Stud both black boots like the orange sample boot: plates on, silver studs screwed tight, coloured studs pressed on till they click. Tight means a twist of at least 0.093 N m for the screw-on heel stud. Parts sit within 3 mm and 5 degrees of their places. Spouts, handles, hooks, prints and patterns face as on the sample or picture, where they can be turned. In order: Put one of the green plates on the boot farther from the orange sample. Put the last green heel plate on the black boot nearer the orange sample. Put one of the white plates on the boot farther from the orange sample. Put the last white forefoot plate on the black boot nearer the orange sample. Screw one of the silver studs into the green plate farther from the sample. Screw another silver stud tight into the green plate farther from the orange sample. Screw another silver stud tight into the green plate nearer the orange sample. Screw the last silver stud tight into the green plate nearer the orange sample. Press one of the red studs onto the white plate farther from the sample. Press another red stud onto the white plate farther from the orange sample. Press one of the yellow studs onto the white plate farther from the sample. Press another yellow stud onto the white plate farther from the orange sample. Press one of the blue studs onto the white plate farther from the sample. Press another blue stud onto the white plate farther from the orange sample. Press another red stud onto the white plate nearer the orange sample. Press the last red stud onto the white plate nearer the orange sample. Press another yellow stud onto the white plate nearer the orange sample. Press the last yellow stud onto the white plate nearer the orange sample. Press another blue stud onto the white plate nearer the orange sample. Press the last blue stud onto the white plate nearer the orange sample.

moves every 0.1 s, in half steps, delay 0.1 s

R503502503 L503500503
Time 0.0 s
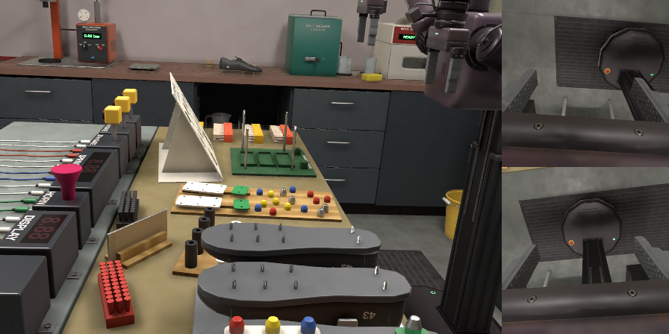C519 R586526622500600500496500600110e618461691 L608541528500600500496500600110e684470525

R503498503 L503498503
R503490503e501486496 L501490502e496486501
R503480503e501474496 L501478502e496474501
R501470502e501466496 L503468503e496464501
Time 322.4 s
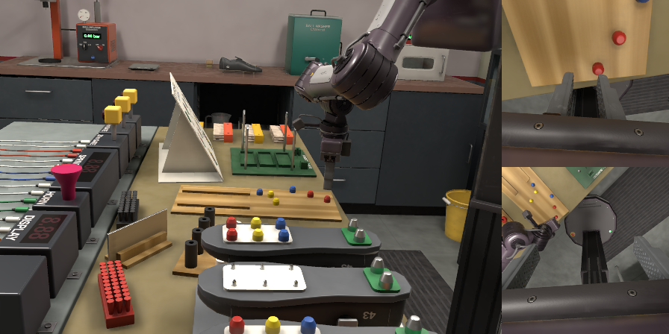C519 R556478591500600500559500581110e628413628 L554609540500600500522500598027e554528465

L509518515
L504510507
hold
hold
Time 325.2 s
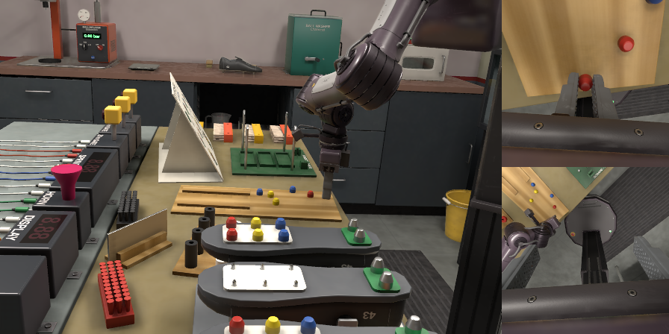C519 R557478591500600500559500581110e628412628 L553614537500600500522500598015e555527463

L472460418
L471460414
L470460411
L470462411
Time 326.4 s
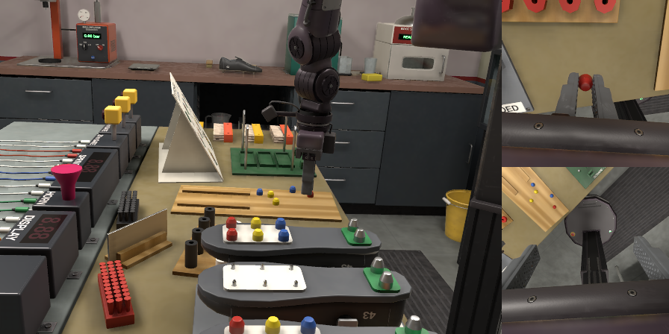C519 R557478591500600500559500581110e628413628 L531589478500600500522500598015e539446457

L467478405
L469480405e498492508
L469480407
L469480405
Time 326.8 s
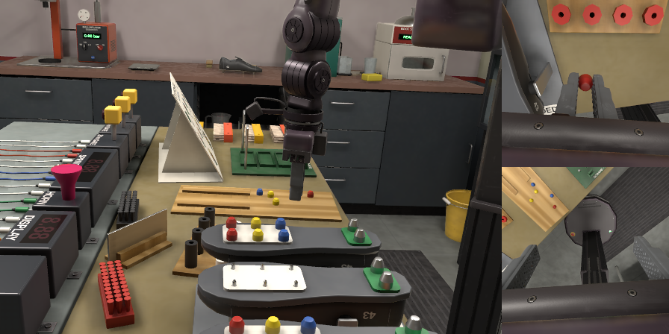C519 R557477591500600500559500581110e628412628 L523584457500600500522500598015e541439460

L469484405
L469486405
L469488405
L469490405e488544482
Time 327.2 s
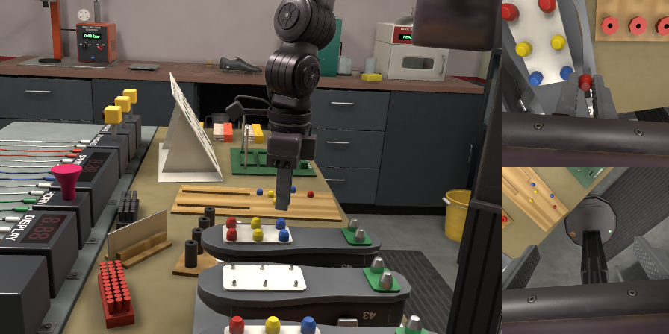C519 R557478591500600500559500581110e628412628 L516580435500600500522500598015e542439458

L469494405e487552480
L469494405
L467498405
L469502407
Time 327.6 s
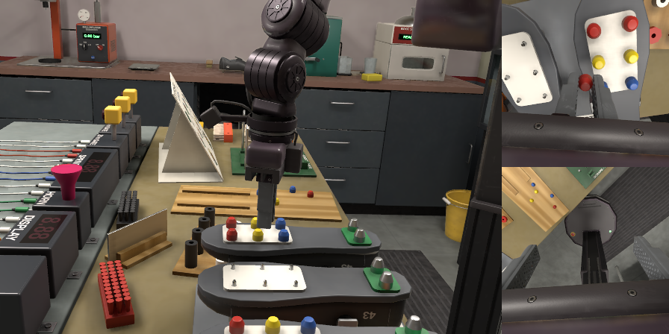C519 R556477591500600500559500581110e628412628 L508578414500600500522500598015e542447454

L475506415
L480510428498502501500
L486514445
L494514461498500499500
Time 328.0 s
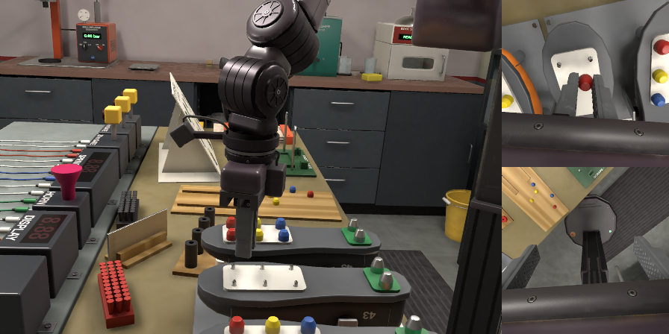C519 R557477591500600500559500581110e628413628 L501580394500600500522500598015e542461448

L504512478
L511508490
L515502500
hold
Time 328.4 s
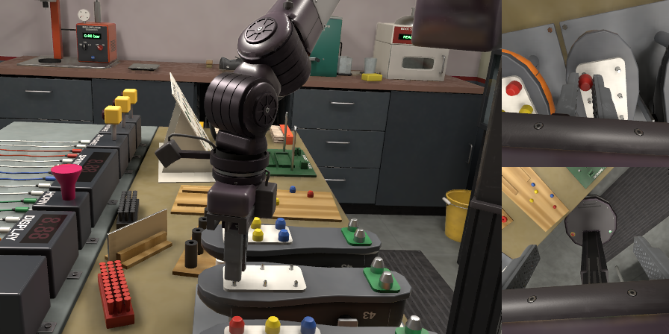C519 R556478591500600500559500581110e628413629 L498584388501600500521500598015e543470446

hold
L514494504
L514496504
L514500504
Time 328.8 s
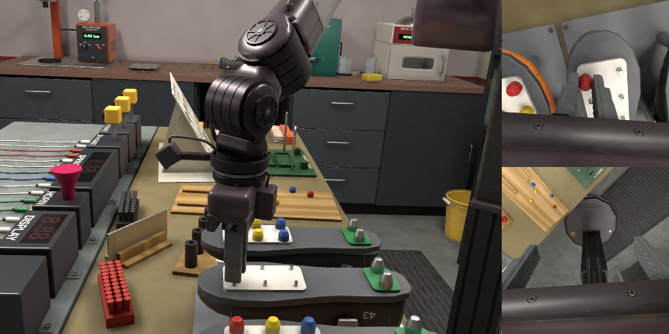C519 R557478591500600500559500581110e628413628 L498584388501600500521500598015e543471446

L515502504
L515502504
L515500504
L518504503498502499500
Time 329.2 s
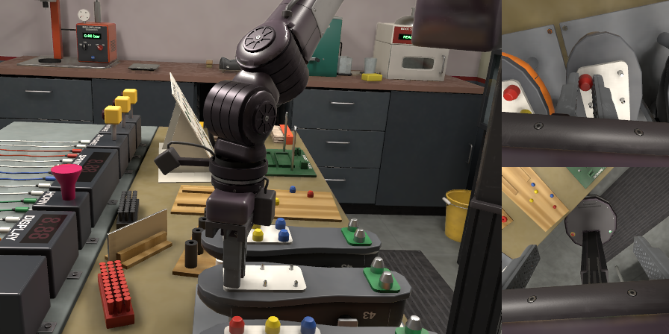C519 R556478591500600500559500581110e628413628 L498586388501600500522500598016e543472446

L520510503499502498500
L521504506
hold
hold
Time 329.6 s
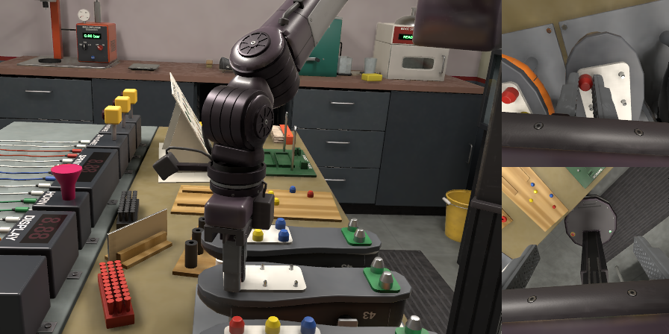C519 R557477592500600500559500581110e628412628 L498587388502600499522500597015e544476445

hold
L518494503
L517490505499500504500
L517488505
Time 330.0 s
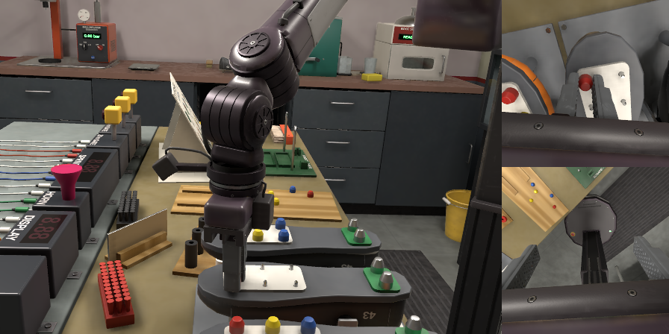C519 R557478591500600500559500581110e627412628 L498587388503600500522499597015e544477445

hold
hold
hold
L517490505498500501512
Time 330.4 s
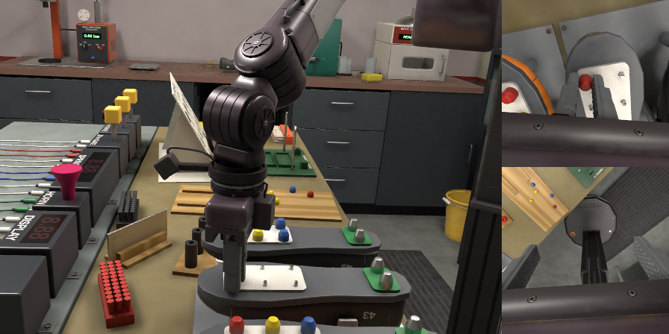C519 R556478591500600500559500581110e628413628 L498587388502600500522500598015e543474445

hold
hold
hold
hold
hold
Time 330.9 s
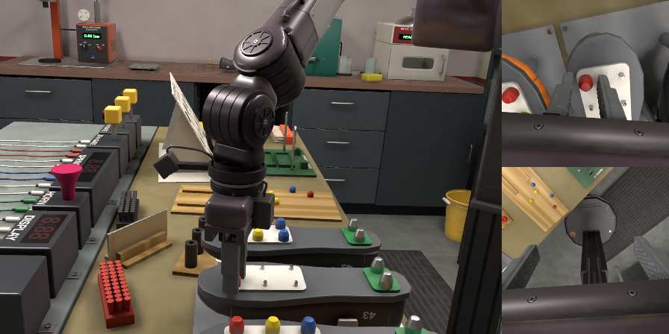C519 R556478591500600500559500581110e628413628 L498587388501600500522500598027e543474445

L517490505
L515480504499502502500
L515466506
L515452514
L514446526501500502500
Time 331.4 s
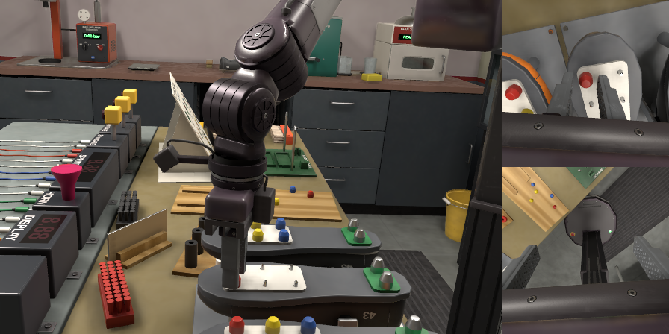C519 R556478591500600500559500581110e628413628 L498584388501600500522500598027e543471446

L521454553e486448521
L529468578500500500500
L533488595
L535504604
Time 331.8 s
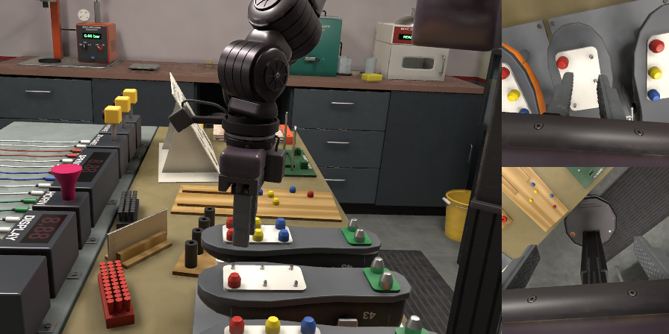C519 R557477591500600500559500581110e628412629 L501574398499600500521501598027e542453451

L537512605
L537516603
L536520600e489490520
L536520600502498501500e487496517
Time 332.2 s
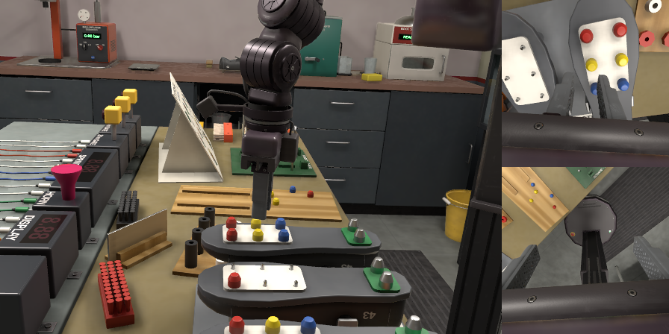C519 R556478591500600500559500581110e628412628 L508576422500600500521501598027e541442457

L535520602e489502512
L535522602
L535524602500500500500
L533524602
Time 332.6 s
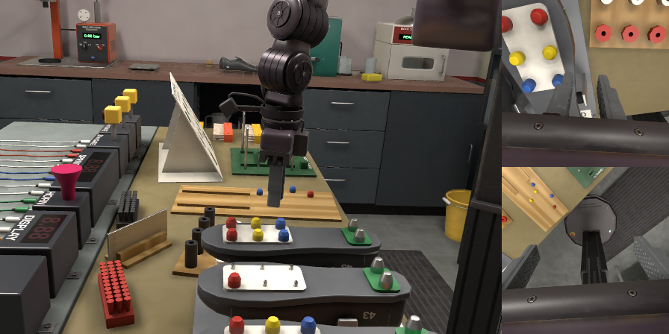C519 R557478591500600500559500581110e628412628 L515581444500600500520500598027e540438461

L534524600e485528496
L536526598e483536493
L536526598e485546486
L534526600500498500500e485556479
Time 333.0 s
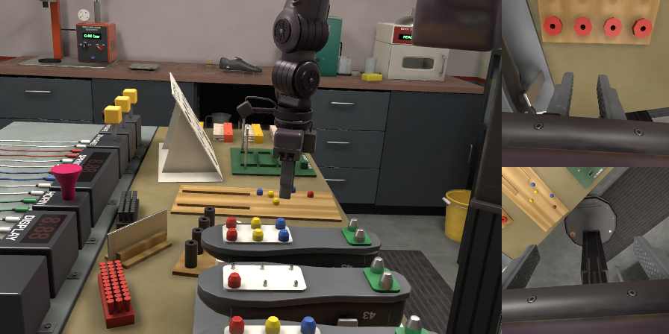C519 R557478591500600500559500581110e628412628 L521586467499600500520500598027e538441461

L534528600e486570474
L534528598
L531524587
L527520577
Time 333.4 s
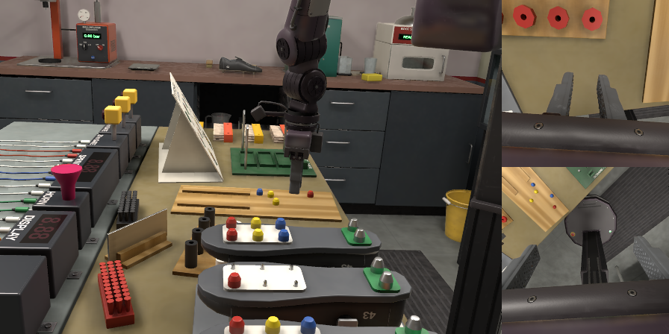C519 R556478591500600500559500581110e628413628 L528592490500600500519500598027e536455456

L523518568
L522518559
L522518558500498500500e560656475
L525518562e539636508
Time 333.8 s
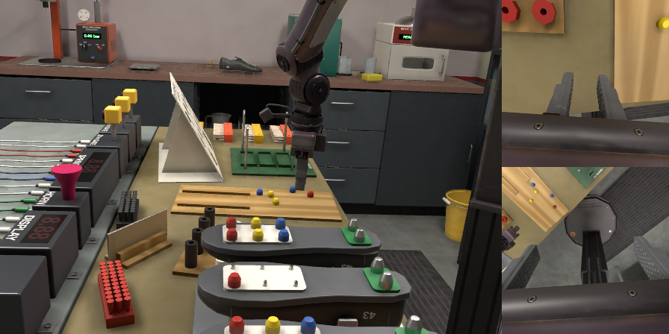C519 R556477591500600500559500581110e628413628 L532596505500600500519500598027e544482445

L527524579e521632537
L531530595e515634560
L533530604e502614579
L535532602e488586586
